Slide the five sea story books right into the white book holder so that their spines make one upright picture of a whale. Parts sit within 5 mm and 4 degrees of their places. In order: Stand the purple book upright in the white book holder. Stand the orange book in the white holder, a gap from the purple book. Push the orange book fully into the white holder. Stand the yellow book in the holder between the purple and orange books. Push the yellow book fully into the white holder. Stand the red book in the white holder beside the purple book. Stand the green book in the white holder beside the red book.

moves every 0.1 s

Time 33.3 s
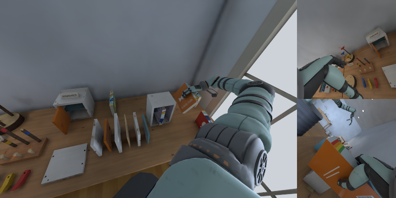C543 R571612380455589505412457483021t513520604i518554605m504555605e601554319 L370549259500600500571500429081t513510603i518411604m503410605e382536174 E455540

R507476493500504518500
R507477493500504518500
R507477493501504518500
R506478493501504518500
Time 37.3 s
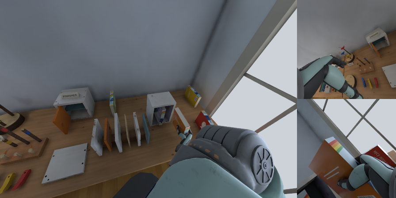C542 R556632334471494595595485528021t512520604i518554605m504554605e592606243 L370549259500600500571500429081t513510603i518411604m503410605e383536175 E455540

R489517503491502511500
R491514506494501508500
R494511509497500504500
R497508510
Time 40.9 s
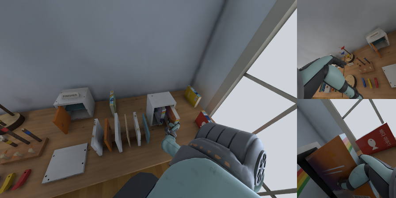C542 R548645357475517595597501525026t513518605i518556606m504557606e584618260 L370549259500600500571500429081t513510603i518411604m503410605e383536176 E455540

R501502502483499495500t500495500i500507500m500506500
R501502501484499495500t500493499i500508499m500507499
R501502501484499495500
R500502501483499496500t500498500i500503500
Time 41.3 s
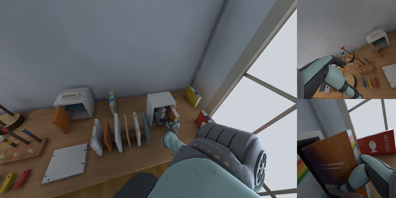C542 R548647357476542587597500526039t513512604i518564605m504563605e586617262 L370549259500600500571500429081t513510603i518411604m503410605e383536175 E455540

R500502501483500496500t500502500m500501500
R500503502483500495500
R500503502483500495500
R500503502484500495500
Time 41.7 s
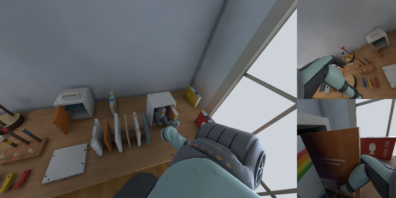C542 R548650358480565573597501526038t513514604i518565606m504565605e585618266 L370549259500600500571500429081t513510603i518411604m503410605e383536175 E455540

R500503502484500496500
R500502502485500496500
R501502501488500497500
R501501500492500498500
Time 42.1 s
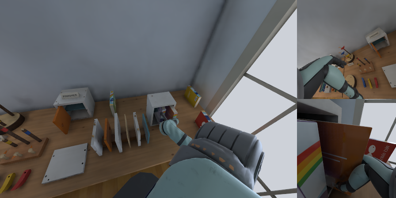C542 R548652358484580558596501526038t513514604i518565606m504565605e583620272 L370549259500600500571500429081t513510603i518411604m503410605e383536175 E455540

R502499494
R504496486
R506495477
R505494472
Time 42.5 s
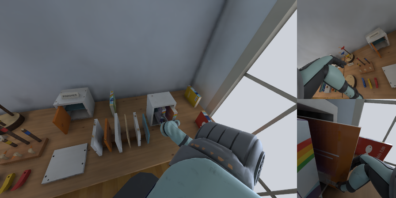C542 R549651351484582555596501526038t513514604i518565606m504565605e585618268 L370549259500600500571500429081t513510603i518411604m503410605e383536175 E455540

R496495477
R485497486
R483499499
R486500510
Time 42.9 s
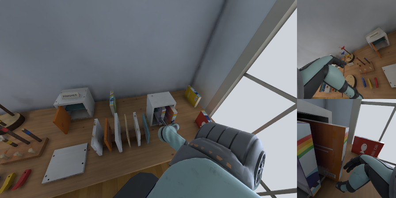C542 R545650346484582555597501526038t513514604i518565606m504565605e583620265 L370549259500600500571500429081t513510603i518411604m503410605e383536176 E455540

R490499517
R494498520
R496499518
R498499513
